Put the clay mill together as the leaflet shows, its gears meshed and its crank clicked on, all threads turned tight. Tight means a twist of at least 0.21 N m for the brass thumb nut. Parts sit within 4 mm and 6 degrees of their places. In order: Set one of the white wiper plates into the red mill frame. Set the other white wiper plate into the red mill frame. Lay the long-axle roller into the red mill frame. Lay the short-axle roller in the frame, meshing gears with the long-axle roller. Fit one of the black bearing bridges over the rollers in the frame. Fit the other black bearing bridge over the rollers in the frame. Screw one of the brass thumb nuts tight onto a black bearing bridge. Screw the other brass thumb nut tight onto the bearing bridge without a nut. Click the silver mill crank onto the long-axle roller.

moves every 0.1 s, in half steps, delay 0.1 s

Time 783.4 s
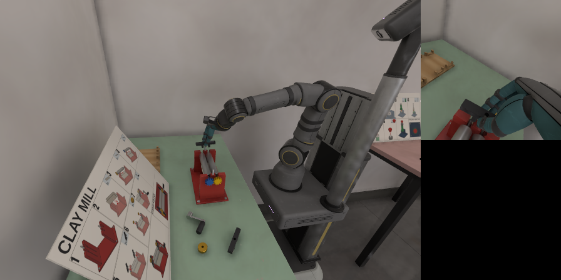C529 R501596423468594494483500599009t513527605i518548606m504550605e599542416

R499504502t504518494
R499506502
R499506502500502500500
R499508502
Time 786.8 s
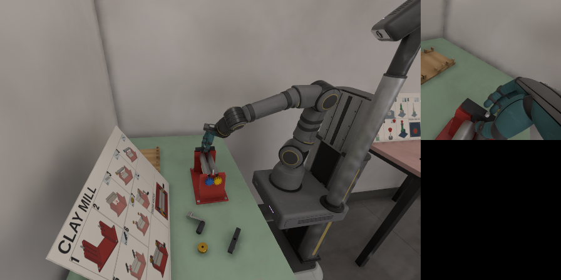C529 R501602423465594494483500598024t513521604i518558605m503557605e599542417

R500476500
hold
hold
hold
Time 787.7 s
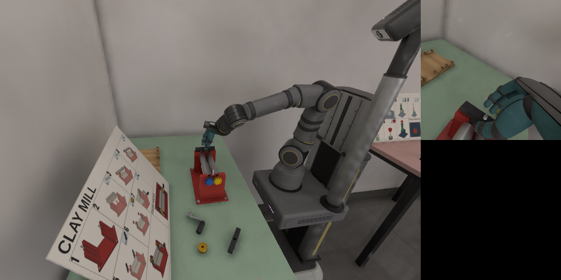C529 R501601423466594494483500598024t513521604i518558605m503557605e599542416

hold
hold
Rt500502500i500497500m500497500
Rt500504500i500495500m500495500
Ri500495500
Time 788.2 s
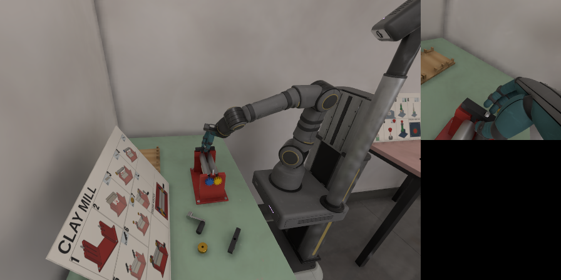C529 R501603423465594494483500598023t513521604i518557605m503557605e599542417

Rt500503500i500495500m500495500
Rt500503500i500495500m500495500
Rt500503500i500495500m500495500
Rt500499500i500494500m500495500
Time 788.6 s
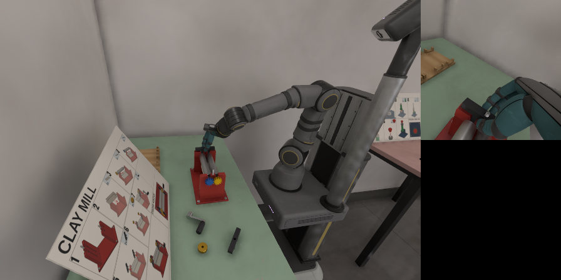C529 R501603423466594494483500598014t513525604i518551605m503551605e599542417

Rt501500500i500498500m500499500
Rt501507498i499496498m500499499
Rt501514496i499493497m500497498
Rt501518495i499490496m500496498
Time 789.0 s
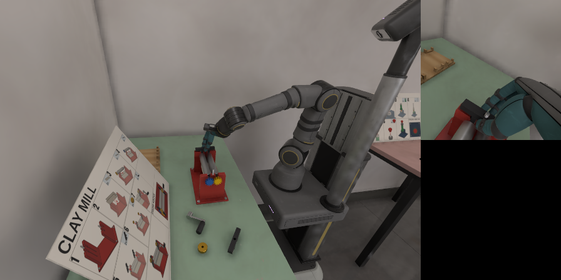C529 R501603423465594494483500598012t513524604i518549606m503548606e599542417

Rt501516495m500495498
Ri499489496
R499504502m501494497
R499508502t501511497i500492497m501495498
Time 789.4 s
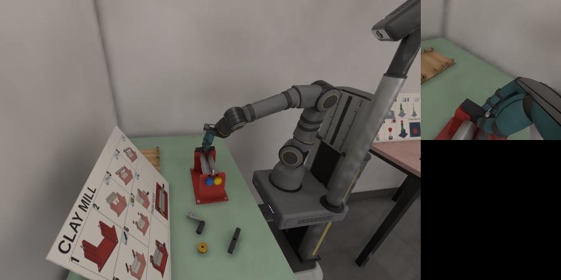C529 R501603423466594494483500598009t513527604i518549605m503549605e599542417

Rt500504499i500497499m500499499
R499506502t500499500i500501500m499501500
Rt500499500i500502500m499502500
Rt500499500i500502500m500502500
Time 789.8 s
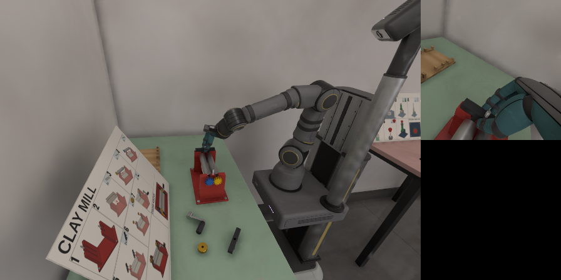C529 R501604423466594494483500598011t512526604i518549606m503549605e598542417

Rt500498500i500503500m500503500
Rt500495500i500507500m500507500
hold
Rt501498500
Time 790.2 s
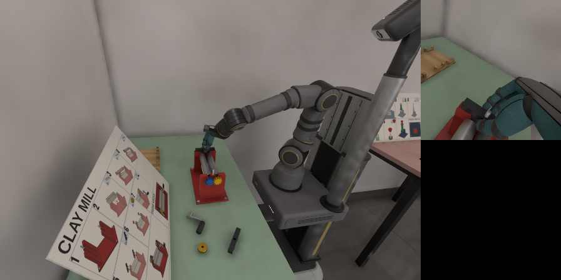C529 R501604423466594494483500598017t512523604i518553606m503553605e598542417

hold
hold
R500490500
R500480500
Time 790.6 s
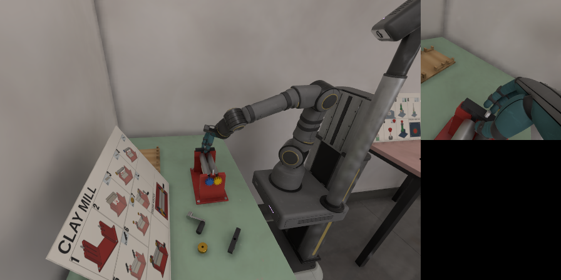C529 R501604423466594494483500598024t513521604i518557606m503557605e598542417

R498470499
R498468499
hold
R499488502
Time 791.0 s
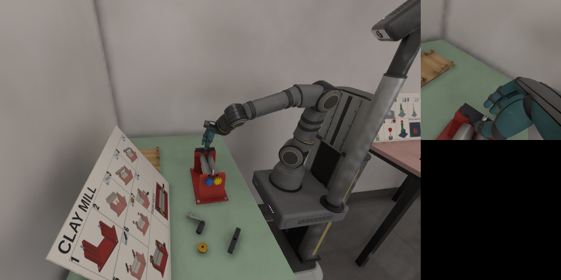C529 R501599423465594494483500598024t513521604i518557606m503557605e599542416

hold
R499498502
hold
R498496499t500498500i500502500m501503500
R502478489500496500500t500497500i500503500
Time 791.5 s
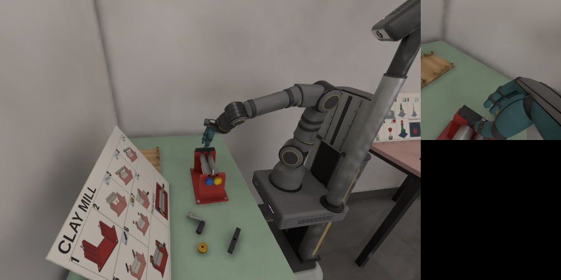C529 R501598423466594494483500598024t513521604i518557606m503557605e600543416

R507458474501490498500
R518444436502478497500m500501500
R526446401503466495500
R535462371503456495500
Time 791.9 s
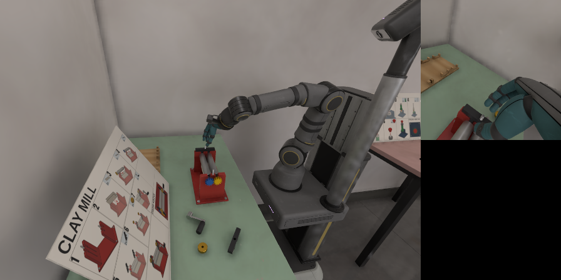C529 R503592417467594493475499597029t513519604i518560606m504560605e602543415

R538478359501452494500
R541496354501450494500
R541506354500450496500e510502499
R540518355500450496500
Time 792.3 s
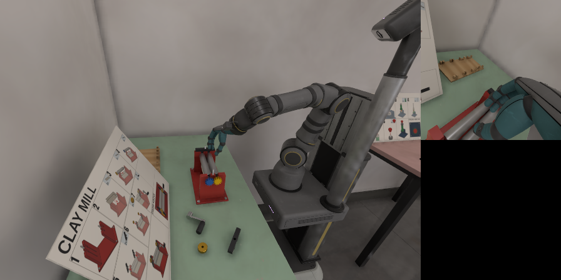C529 R509588393473595486450498587030t513518604i518560606m504560605e607544414

R540526355499452497500
R539536357497452498500
R537544363496452500500
R533552382496458500500e444494510
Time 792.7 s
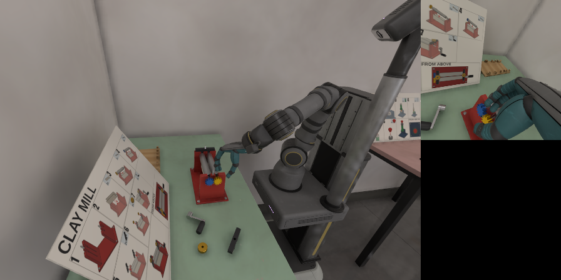C529 R516593368479596479428499569030t513518604i518560606m504560605e605543415

R527552399496464500500e454498498
R523552413496470500500e488506469
R521568417494472501500e523516439
R522590419496472502500e537524422
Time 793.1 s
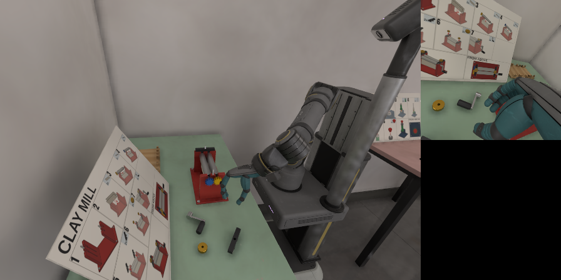C529 R522602350484595474415500552030t513518604i518560606m504560605e598543415

R514598438497478501500e530526429
R506586464e517522445
R501556487e508514468
Re504506486
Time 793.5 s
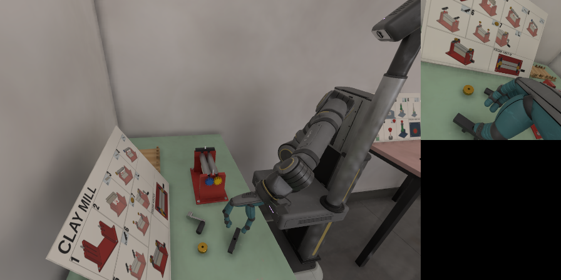C529 R525615340486595471409500542030t513518604i518560606m504560605e604547402

R499508502
hold
hold
R496510502499498502500
R496522502
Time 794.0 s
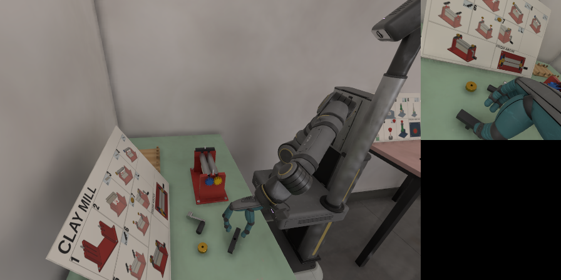C529 R525619340487595471409500542030t513518604i518560606m504560605e604548400

R499536502
R499542502
R499542502
R499534502
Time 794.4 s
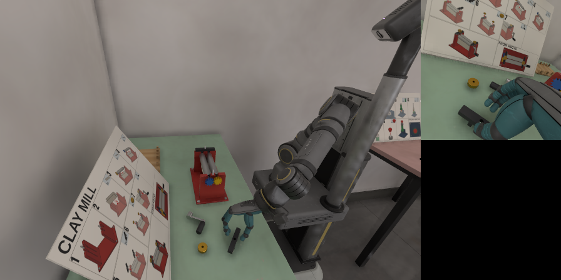C529 R525624340486594470409500541030t513518604i518560606m504560605e605549398

R499520502
R499510502498500499500
hold
hold
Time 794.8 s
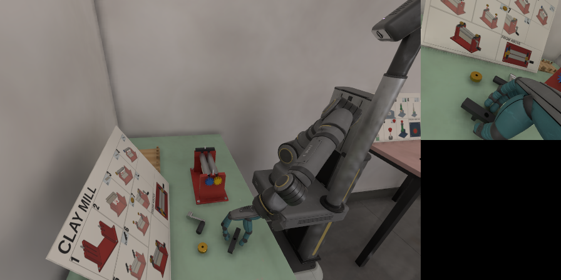C529 R525628340486594470409500541030t513518604i518560606m504560605e606551395

hold
Rt500503500i500496500m500497500
Rt500505500i500494500m500495500
Ri500494500m500495500
Rt500504500i500494500m500495500
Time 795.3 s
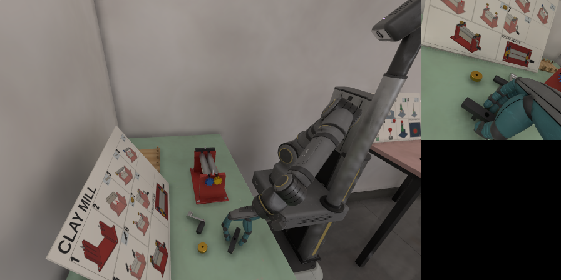C529 R525629340486594470409500541023t513521604i518556606m504557605e606551395

Rt500504500i500494500m500495500
Ri500494500m500495500
Rt500504500i500494500m500494500
Rt500504500i500493500m500494500
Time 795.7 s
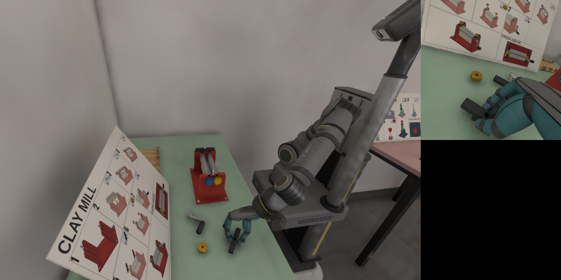C529 R525629340486594470409500541013t513525604i518550606m504551606e606551395

Rt500499500i500499499m500494500
Rt500506498i500495497m500499498
Rt501514496i499492496m500498498
Rt501520494i499489496m500497498
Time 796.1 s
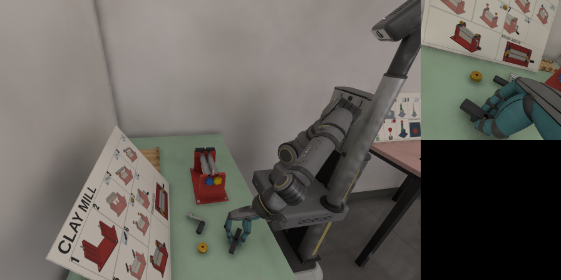C529 R525629340487594470409500541011t513524605i518547605m504548605e606551395

R498494503t502518494m500496498
R496476507500504500500m500494497
R492454516501510498500i499488495
R486430538501522498500i499487495
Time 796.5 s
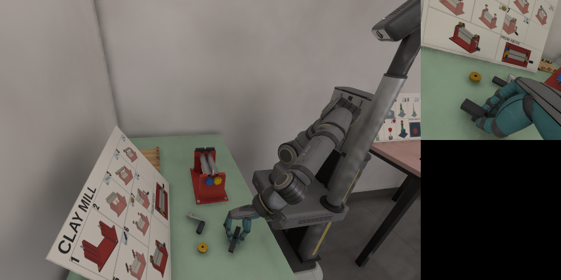C529 R524627340486594470409500542009t513527604i518548606m503549605e606550396

R477416564504536498500e486478541
R468410586504550498500e485480540
R462412599505560496500e485486528
R460416607504566498500e488492516
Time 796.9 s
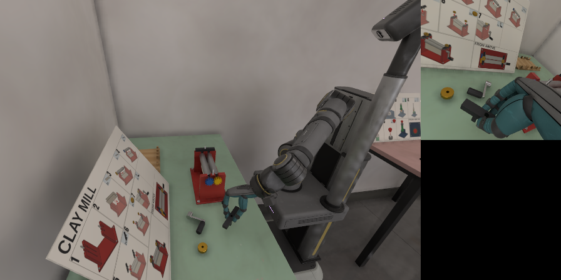C529 R521613351482595475420501560009t513527604i517548606m503549605e604547402

R461420610503568499500e490498505
R460426611502570501500e490500496
R460432611501568503500
R463446602500564504500
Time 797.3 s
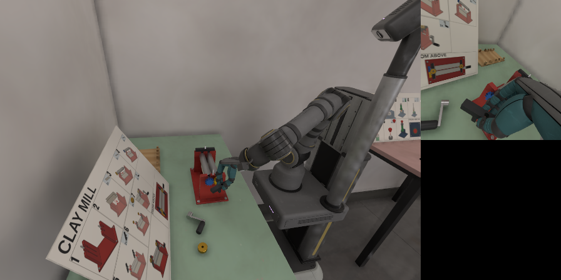C529 R514600369474595484449501586009t513527604i517548606m503549605e602546405

R466460589499556506500
R476488565498540503500
R484510542499524502500
R493518519499512502500
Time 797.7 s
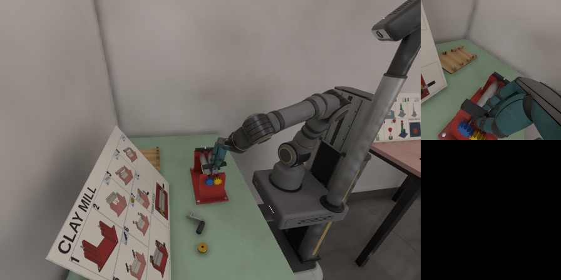C529 R509594383468595492477501597009t513527604i517548606m503549605e600547402

hold
hold
R499500502
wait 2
R499500502502500501500
R499502502504500505500t501516494m501495498
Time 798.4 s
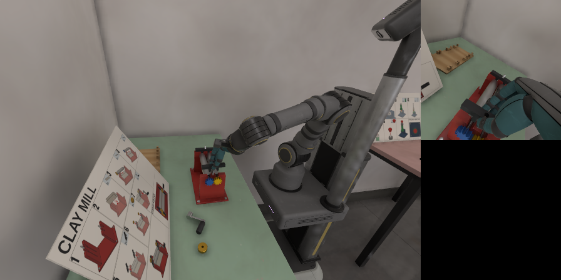C529 R508596385467594493481501598009t513527604i517548606m503549605e600547400

R501504503505500508500
R502504501505502510500
R502504501
R499506502
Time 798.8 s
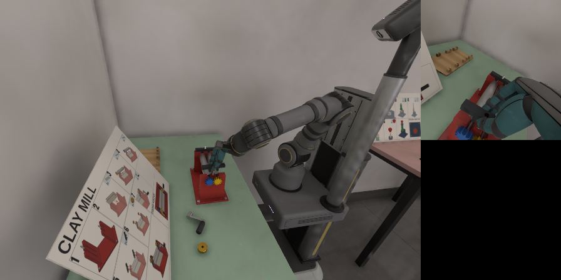C529 R508597385465593495481498598009t513527604i517548606m504549605e601548399

R499506502
R497506501
R499506502
R499506502
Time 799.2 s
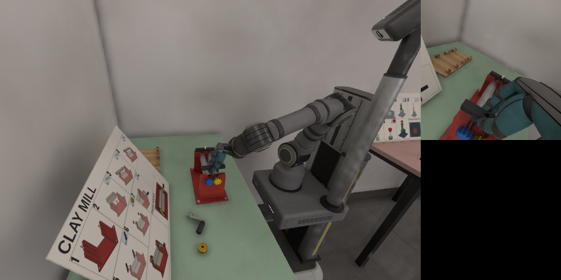C529 R508598385462593496482497598009t512527604i517548606m504549605e602548398

R499508502
R499510502
hold
hold
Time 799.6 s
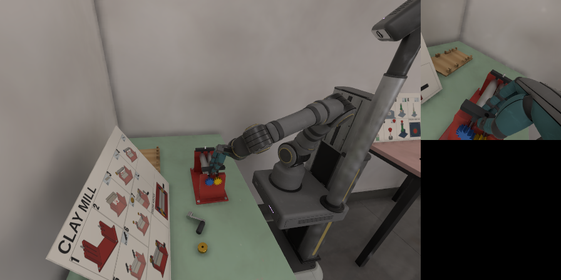C529 R508599385462593496482497598009t512527604i517548606m504549605e602549398

hold
hold
R497504501t503528488i499480491m500491496
R498508499499502497500t506540475i498471482m500486492
R498514499t508544470i498468479m500484491e493500500
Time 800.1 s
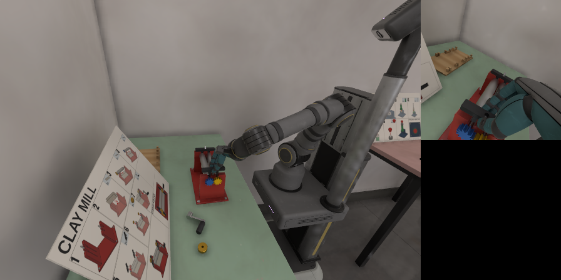C529 R508600385462593496482497598009t512527604i517547606m504549605e602549398

R500518500i497468479m502483491
R499520502498500499500t509544470
R499516502t506536481i498475486m500487494
R499510502t501513496i499491497m501495498
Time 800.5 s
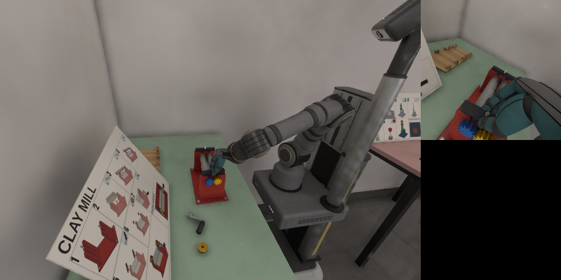C529 R508603385463593496482497598007t512528604i518547606m502548605e601549398

Rt499500500i500501500m501501500
Rt500499500i500501500m501502500
Rt500499499i500502499m501502499
Rt500498499i500502499m501502499
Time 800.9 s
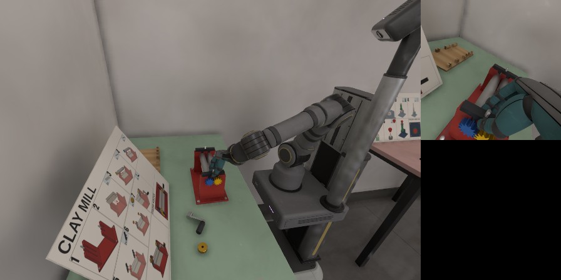C529 R508604385463593496482498598012t512525604i518549606m503550606e601549397

Rt500495500i500507500m500506500
Rt501494500i500509500m500506500
Rt501497500i500506500
Rt501500501
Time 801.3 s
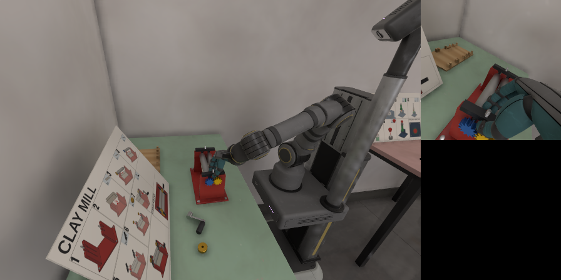C529 R508604385463593496482498598021t512521604i518555606m504555605e601549397

hold
R499490502
R499482502
R499470502
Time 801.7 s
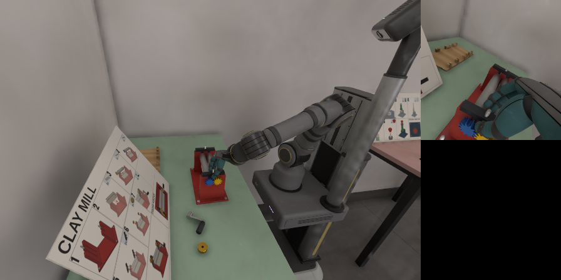C529 R508604385463593496482498598024t512521605i518557605m504557605e601549397

R497468501
R497476501
hold
hold
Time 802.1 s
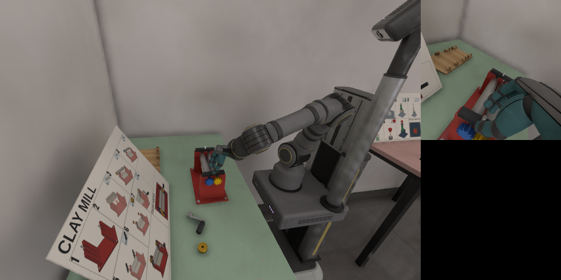C529 R508599384463593496482498598023t513521605i518557605m504557605e601548399

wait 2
Rt500497500i499505501m500497498
Rt500487501i498515502m500486489
Rt500476500i496525500m501480474
Rt500472498i496526497m501484465
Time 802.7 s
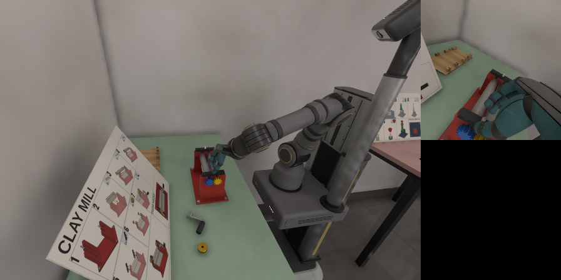C529 R508599385463593496482498598027t512518605i517563607m504553602e601548399

Rt501479497m501493470
Rt500488498m501498485
Rm500499495
R499498502m500500497
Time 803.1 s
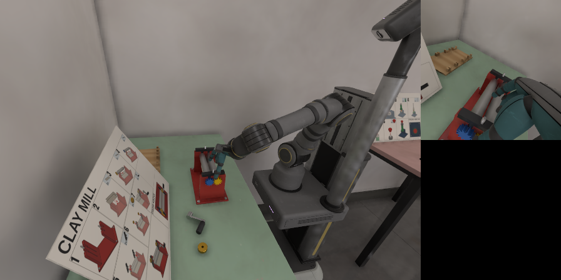C529 R508599385463593496482498598059t513491604i513588604m505537566e601548399

hold
hold
R500496500
R499490497497498501500
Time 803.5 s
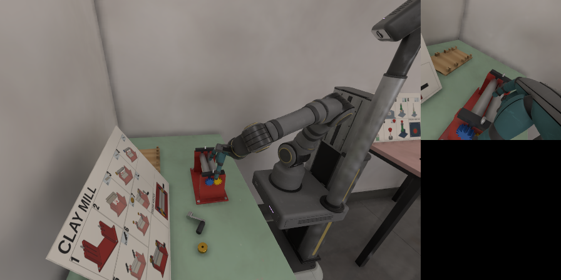C529 R508599385463593496482498598061t512490603i513588604m505537563e601548399

R499478490493494503500
R499464483489488503500
R499450478486484503500
R499440476482482503500
